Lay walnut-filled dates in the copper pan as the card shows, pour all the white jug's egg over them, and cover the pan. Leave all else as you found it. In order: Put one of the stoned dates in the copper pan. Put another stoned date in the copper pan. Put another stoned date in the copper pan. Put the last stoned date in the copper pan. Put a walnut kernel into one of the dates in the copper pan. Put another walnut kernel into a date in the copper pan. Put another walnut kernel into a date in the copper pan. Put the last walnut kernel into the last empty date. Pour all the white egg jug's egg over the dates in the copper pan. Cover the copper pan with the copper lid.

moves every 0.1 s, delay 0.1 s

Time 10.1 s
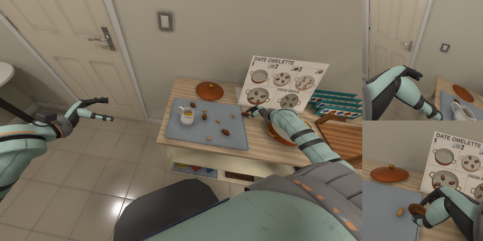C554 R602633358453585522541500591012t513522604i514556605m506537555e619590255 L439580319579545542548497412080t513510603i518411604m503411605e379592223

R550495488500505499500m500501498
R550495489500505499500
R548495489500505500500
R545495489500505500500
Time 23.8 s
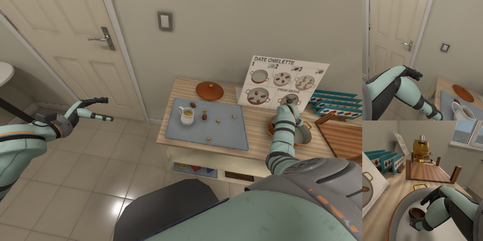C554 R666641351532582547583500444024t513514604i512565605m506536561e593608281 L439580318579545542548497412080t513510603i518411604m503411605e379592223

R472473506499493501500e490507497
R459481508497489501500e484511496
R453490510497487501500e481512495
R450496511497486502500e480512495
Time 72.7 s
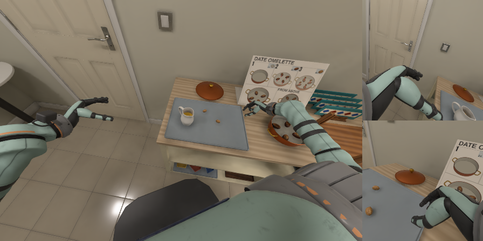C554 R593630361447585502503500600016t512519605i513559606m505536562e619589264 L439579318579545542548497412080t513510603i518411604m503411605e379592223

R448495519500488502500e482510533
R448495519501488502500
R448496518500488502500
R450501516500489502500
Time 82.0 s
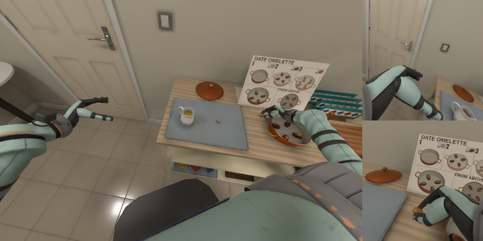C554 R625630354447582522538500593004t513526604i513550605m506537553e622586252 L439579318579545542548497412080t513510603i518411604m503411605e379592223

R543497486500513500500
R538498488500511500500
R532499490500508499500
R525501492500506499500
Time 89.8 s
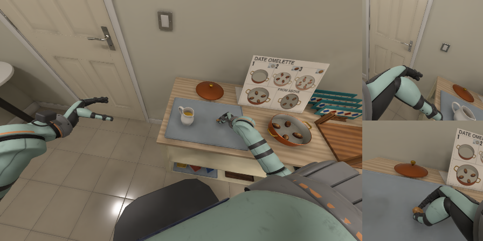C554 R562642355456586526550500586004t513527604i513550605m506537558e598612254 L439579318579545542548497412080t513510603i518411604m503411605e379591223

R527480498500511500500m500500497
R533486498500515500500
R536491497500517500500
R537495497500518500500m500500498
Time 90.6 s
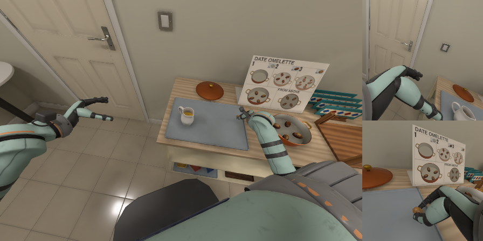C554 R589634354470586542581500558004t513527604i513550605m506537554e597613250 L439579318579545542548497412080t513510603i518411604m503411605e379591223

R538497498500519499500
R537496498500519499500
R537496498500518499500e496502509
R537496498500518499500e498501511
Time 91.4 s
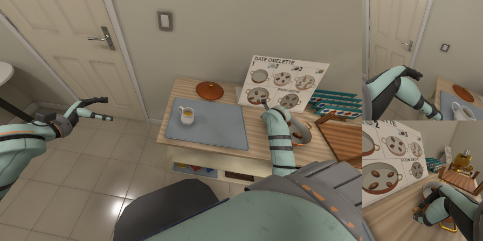C554 R623631353496586551600501507004t513527604i513550605m506538553e593615257 L439579318579545542548497412080t513510603i518411604m503411605e379591223

R537496499500519499500e499497521
R537495499500519499500e501495522
R537496499500519499500e502493523
R537496499500518499500e503491524
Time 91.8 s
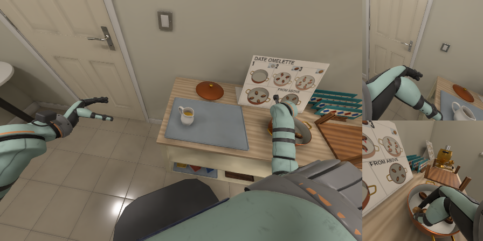C554 R640630352510586550598500479004t513527604i513550605m506538553e593614266 L439579318579545542548497412080t513510603i518411604m503411605e379591223

R537496499500518499500e505489525
R536496499500518500500e506487525
R532497499500515500500e507485522
R527500499500511499500
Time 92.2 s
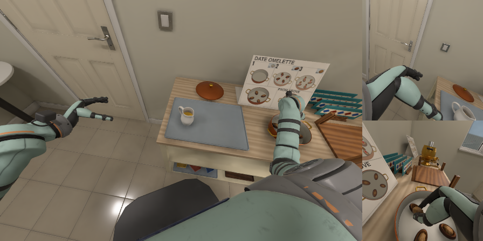C555 R657629352524586545588500453004t513527604i513550605m506538553e596609276 L439579318579545542548497412080t513510603i518411604m503411605e379591223

R521503499500507499500
R514506499
R507504499
hold
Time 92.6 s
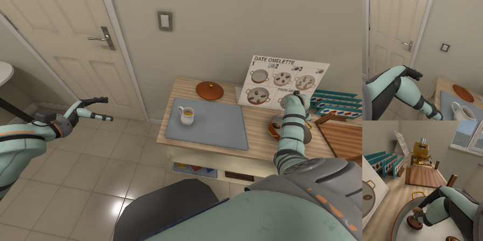C555 R667632352529586542583500444004t513527604i513550605m506538553e599604281 L439579318579545542548497412080t513510603i518411604m503411605e379591223

R499499499
R499499499500501500500
hold
hold
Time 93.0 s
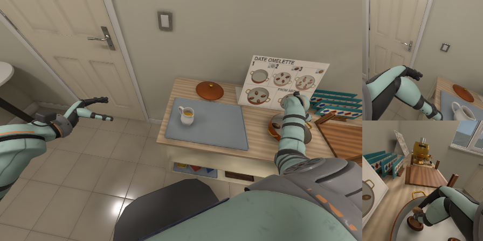C554 R667633351529586542582500443004t513527604i513550605m506538553e599604281 L439579318579545542548497412080t513510603i518411604m503411605e379591223

R499506498500502500500
R499515498500504500500
R499517498
R499515498500502500500
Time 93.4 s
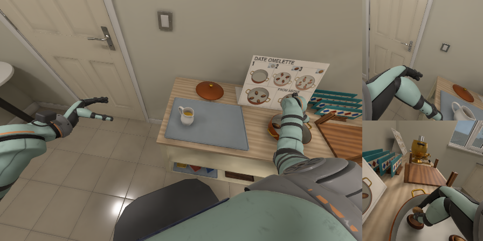C554 R667637351531586541580500440004t513527604i513550605m506538553e598604282 L439579318579545542548497412080t513510603i518411604m503411605e379591223

R499512498
R500507499
R500502499
hold
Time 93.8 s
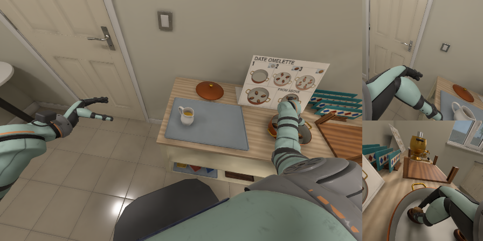C555 R667642351531586540579500439004t513527604i513550605m506538553e597604283 L439579318579545542548497412080t513510603i518411604m503411605e379591223

hold
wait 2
R499498499t502512497
hold
R499498499
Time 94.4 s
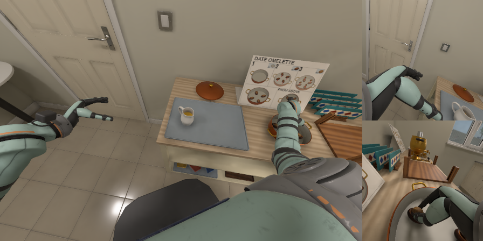C555 R667642351531586540579500439004t513527604i513550605m506538553e597604283 L439579318579545542548497412080t513510603i518411604m503411605e379591223

hold
hold
hold
Rt501509498i501491498
Rt500503499i500497499
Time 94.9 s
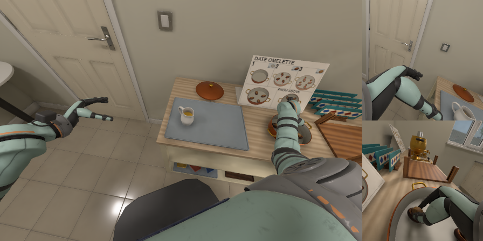C555 R667642351531586540579500439004t514527605i513550605m506538553e597604283 L439579318579545542548497412080t513510603i518411604m503411605e379591223

Rt500499500i500501500
Rt500498500
Rt500498500i500502500
Rt500498500i500502500
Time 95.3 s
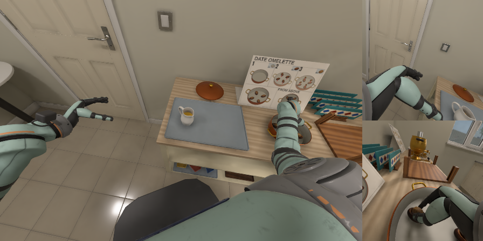C555 R667642351531586540579500439007t513525605i513552606m506538553e597604283 L439579318579545542548497412080t513510603i518411604m503411605e379591223

Rt500495500i500506500m500500501
Rt500495500i500506500m500500503
Rm500498506
Rm500498506
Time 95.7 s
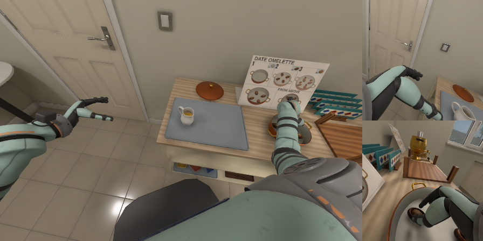C555 R667642351531586540579500439013t513521605i513557606m506538554e597604283 L439579318579545542548497412080t513510603i518411604m503411605e379591223

Rm499499506
hold
R499497499
R499490499m500501501
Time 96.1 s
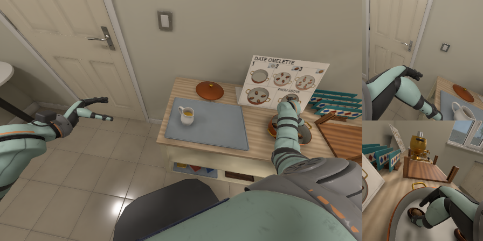C555 R667642351531586540579500439015t513520605i513559606m505536561e597604283 L439579318579545542548497412080t513510603i518411604m503411605e379591223

R499481499
R498471499500498500500m500500501e503499498
R495464499498496501500m500500501e503499498
R486461499496492503500e499501499
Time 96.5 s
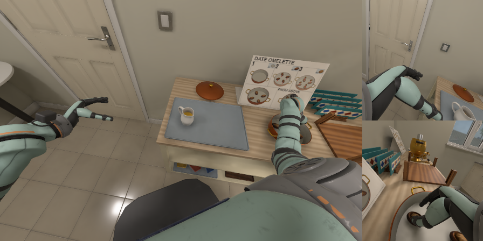C555 R667635351530586541580500440016t513519605i513559606m505537562e598604282 L439579318579545542548497412080t513510603i518411604m503411605e379591223

R475463500494488504500
R466473501492485504500
R459484502491484504500
R456492502491484504500
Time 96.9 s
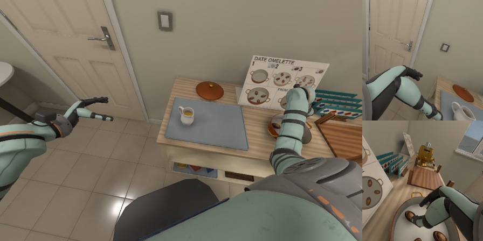C554 R656621351519591537589500454016t513519605i513559606m505536562e595606282 L439579318579545542548497412080t513510603i518411604m503411605e379591223

R455496502491485504500e482510501
R455498502490485503500e482509502
R454498502490484502500e480509504
R453498503490484502500e478509505
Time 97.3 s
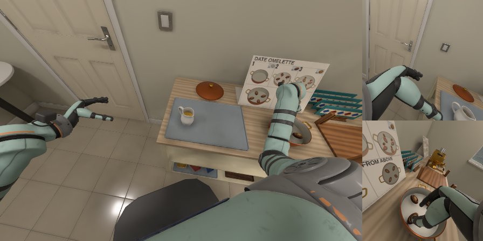C554 R637619352507596527597499476016t513519605i513559606m505536562e587611283 L439579318579545542548497412080t513510603i518411604m503411605e379591223

R454499503490484502500e477507506
R454499503490484501500e476506506
R454498502490485500500e476505506
R454498502490485500500e476504506
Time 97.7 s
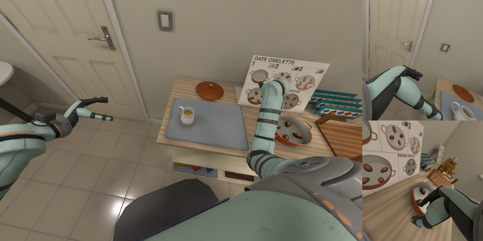C555 R617619353501599514600499500016t513519605i513559606m505536562e578614284 L439579318579545542548497412080t513510603i518411604m503411605e379591223

R454498502491484500500
R454498502491484499500
R454498502490485498500
R454498503490485498500
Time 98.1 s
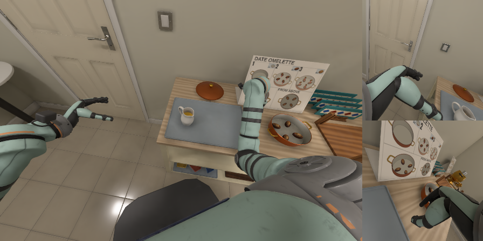C555 R596619354501600500597499524016t513519605i513559606m505536562e567616286 L439579318579545542548497412080t513510603i518411604m503411605e379591223

R455498502491485497500
R454499502492485496500
R454499502492485496500
R454498502492484496500
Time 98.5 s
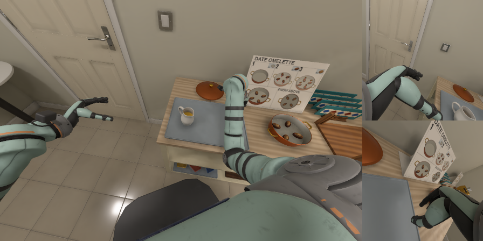C555 R576619355508599487589499546016t513519605i513559606m505536562e555616288 L439579318579545542548497412080t513510603i518411604m503411605e380591223

R454498501492484495500
R454499501492485495500
R454499502493485494500
R454499502493485494500e484495504
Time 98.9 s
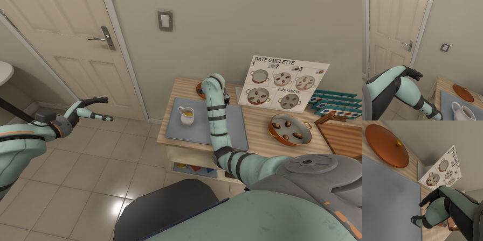C555 R556618356520595478576499566016t513519605i513559606m505536562e545615289 L439579318579545542548497412080t513510603i518411604m503411605e380591223

R454499501494485494500
R454499501494484493500
R454499501494484493500
R455499500495485493500
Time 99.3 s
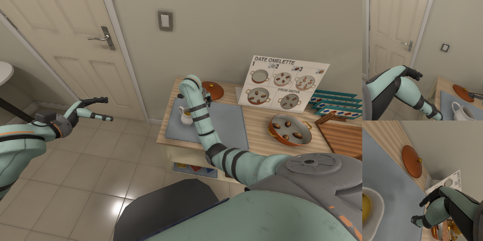C555 R536618357536590475558499582016t513519605i513559606m505536562e537613291 L439579318579545542548497412080t513510603i518411604m503411605e380591223

R455499500496486493500
R458499500497488494500e486489509
R463499500498491496500e489488511
R469500500499495498500e489488510
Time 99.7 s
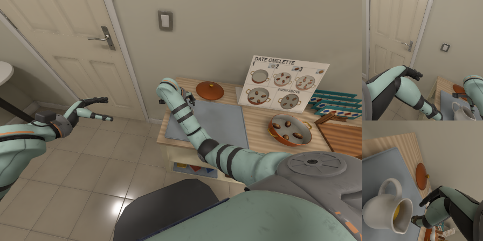C555 R516618358551583478539500592016t513519605i513559606m505536562e530608293 L439579318579545542548497412080t513510603i518411604m503411605e380591223

R475501500500497500500e490489509
R483503500500499501500e494492507
R490505499
R496503499
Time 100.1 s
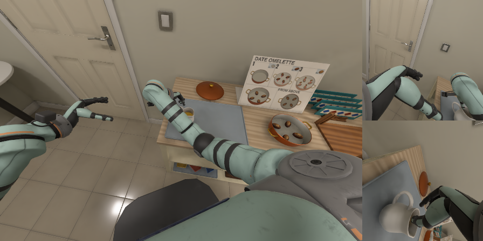C555 R505619358555581480535500594016t513519605i513559606m505536562e526604297 L439579318579545542548497412080t513510603i518411604m503411605e380591222

hold
hold
hold
hold
R502499500
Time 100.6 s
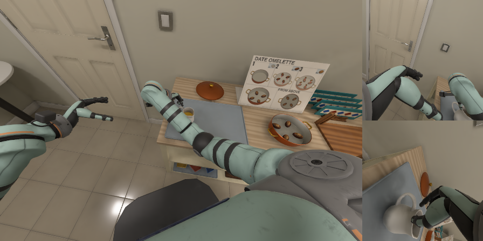C555 R503620358554582480535500594016t513519605i513559606m505536562e525604297 L439579318579545542548497412080t513510603i518411604m503411605e380591223

hold
R502499499
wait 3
Rt500499500i500502500
Rt499493501i501509501m500501508
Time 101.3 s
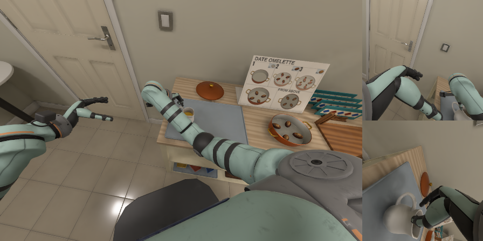C555 R504621358554582480535500594016t513519605i513559606m505536562e526604297 L439579318579545542548497412080t513510603i518411604m503411605e380591222

Rt499483501i501519501m499512529
Rt500476500i503522500m499531540
Rt500477498i506521498m500549534
Rt501484497i505513497m501539517
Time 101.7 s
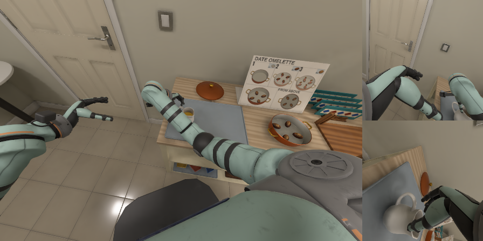C555 R504621358554582480535500594052t512501606i515579607m504552596e526604297 L439579318579545542548497412080t513510603i518411604m503411605e380591222

Rt500492498i504507498m501525503
Rm501512499
hold
hold
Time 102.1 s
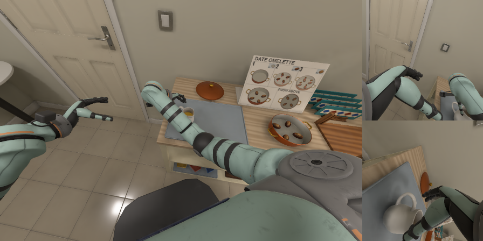C555 R504621358554582480535500594080t513490603i520589604m505587605e526604297 L439579318579545542548497412080t513510603i518411604m503411605e380591222

R507507497
R512515495
R515519494
R516520495
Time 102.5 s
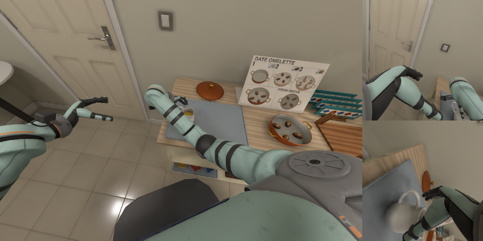C555 R507625357554582480535500594080t513490603i520589604m505589605e528606296 L439579318579545542548497412080t513510603i518411604m503411605e380591222

R514519495
R512515495
R509511496
R507507498e509501502
